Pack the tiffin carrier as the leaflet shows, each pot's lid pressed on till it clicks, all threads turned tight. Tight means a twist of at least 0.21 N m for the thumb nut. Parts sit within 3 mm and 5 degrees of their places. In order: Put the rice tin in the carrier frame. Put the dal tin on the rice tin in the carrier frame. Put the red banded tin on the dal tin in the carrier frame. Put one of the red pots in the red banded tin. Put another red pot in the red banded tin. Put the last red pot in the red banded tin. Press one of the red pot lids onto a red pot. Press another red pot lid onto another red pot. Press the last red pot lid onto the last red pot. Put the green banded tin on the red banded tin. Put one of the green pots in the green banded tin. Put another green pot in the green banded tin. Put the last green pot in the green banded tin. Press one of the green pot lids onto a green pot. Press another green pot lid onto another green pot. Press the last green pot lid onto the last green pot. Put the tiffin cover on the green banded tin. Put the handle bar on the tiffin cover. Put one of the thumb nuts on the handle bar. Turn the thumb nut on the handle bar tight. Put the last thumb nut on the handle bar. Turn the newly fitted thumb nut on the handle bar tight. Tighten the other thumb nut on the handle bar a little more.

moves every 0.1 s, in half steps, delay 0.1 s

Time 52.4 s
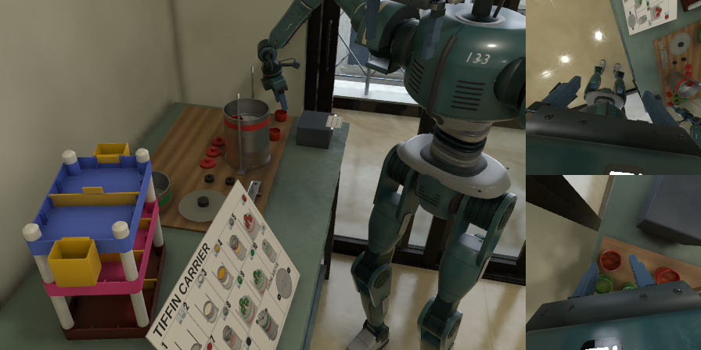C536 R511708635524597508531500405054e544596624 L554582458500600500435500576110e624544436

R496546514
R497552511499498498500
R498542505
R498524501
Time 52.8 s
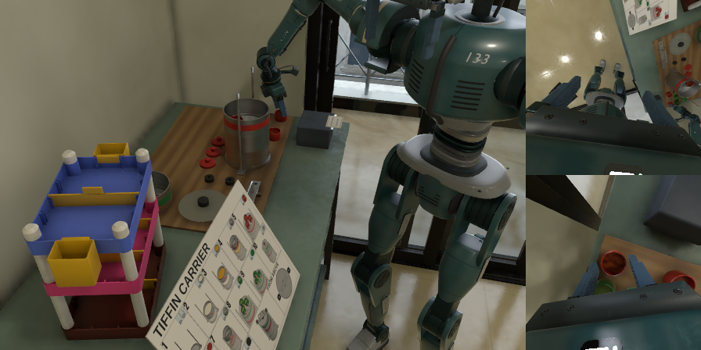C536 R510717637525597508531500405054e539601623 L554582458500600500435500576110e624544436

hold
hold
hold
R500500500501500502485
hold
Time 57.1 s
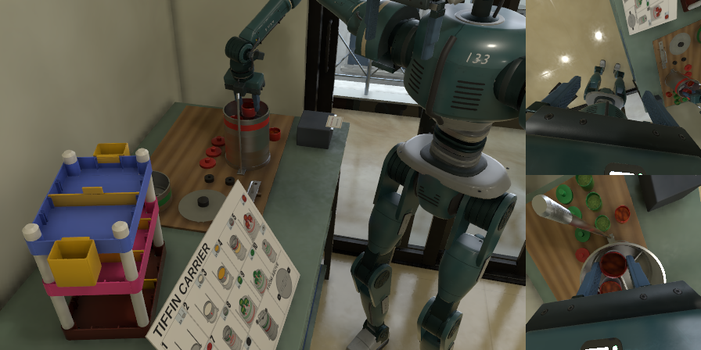C536 R484683584510597524593500463045e528595616 L554582458500600500435500576110e624545436

R500516500
R500510500
hold
hold
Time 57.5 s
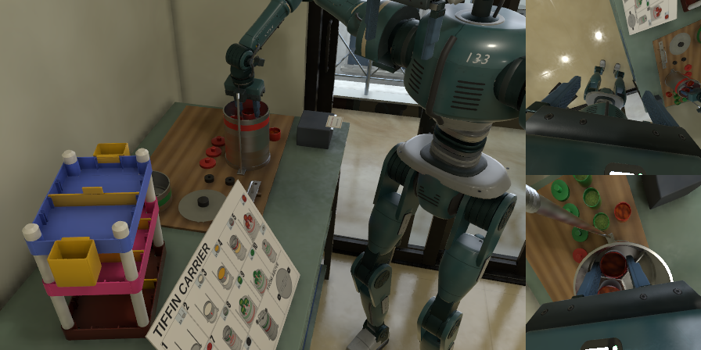C536 R484687584509597524593500463045e527597615 L554582458500600500435500576110e624545436

hold
R500502500
hold
hold
R500504500500500500510
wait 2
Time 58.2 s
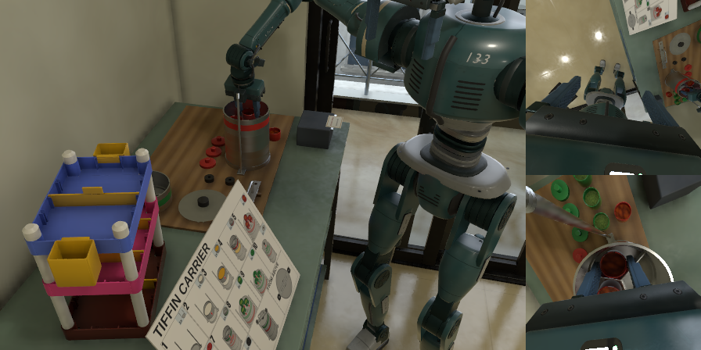C536 R484688584509597524593501463050e527597615 L554582458500600500435500576110e624545436

R500500500
R500486500
R500462500
R502430499e523480510
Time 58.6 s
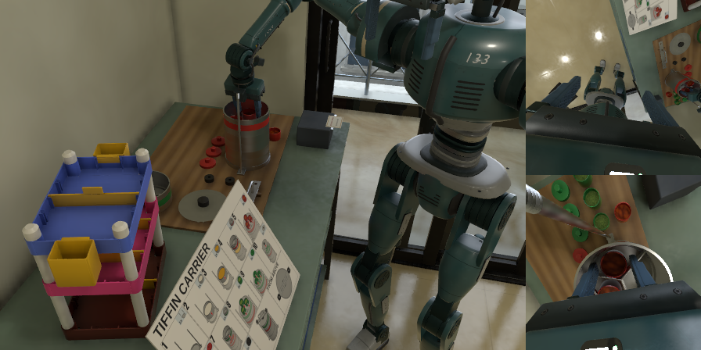C536 R484686584509597524593500463055e527597615 L554582458500600500435500576110e624545436

R506402499
R519400497497498499500
R530418498496494500500
R549452504492486502500
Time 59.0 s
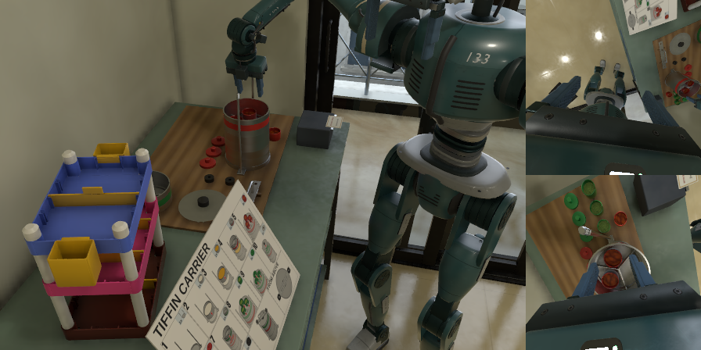C536 R486667584509597523593500464055e534590618 L554582458500600500435500576110e624544436

R571488515486476503500
R589520528481466503500
R597540539475460504500e628474521
R585558546472456503500e618496517
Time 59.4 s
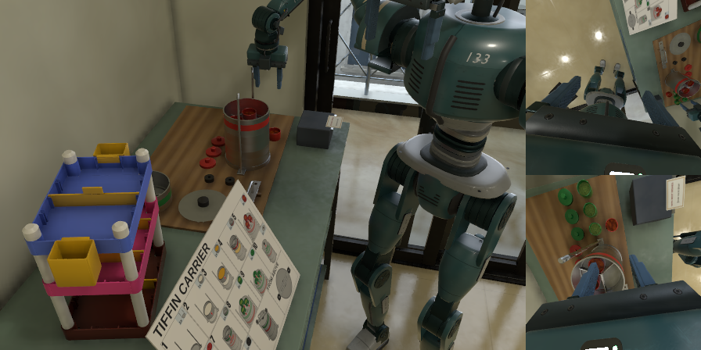C536 R502666588502599514599500483055e552581621 L554582458500600500435500576110e624544436

R561576547473456501500e577516514
R530594545473454496500e527538517
R500608543472452494500e482558521
R480616540473452492500e450576522
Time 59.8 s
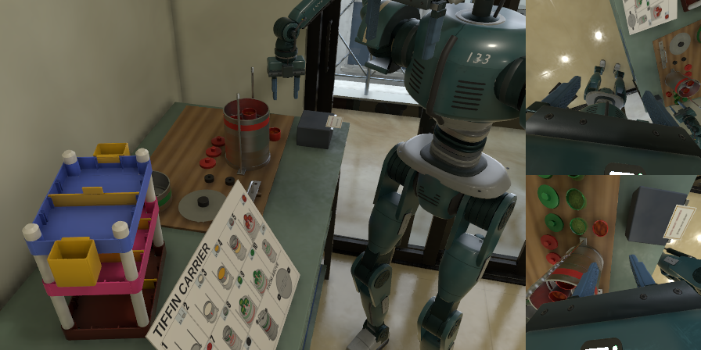C536 R512683597501600493599500515055e569583625 L555582458500600500435500576110e624544436

R467612536476456492500e433582515
R464594526480464492500e429578506
R469570518488474495500
R480542513494484497500
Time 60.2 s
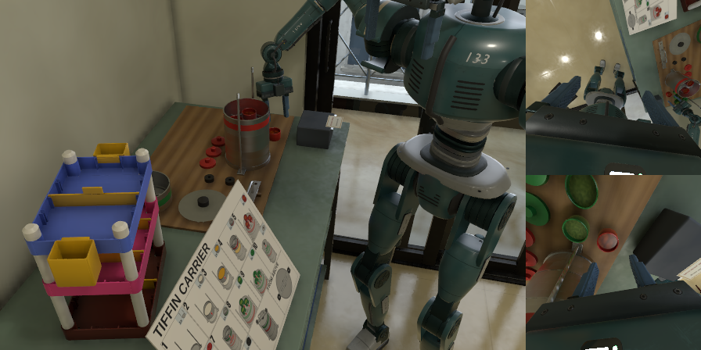C536 R505705603510597478590500543055e556600628 L554582458500600500435500576110e624545436

hold
R498502501500498500500
hold
hold
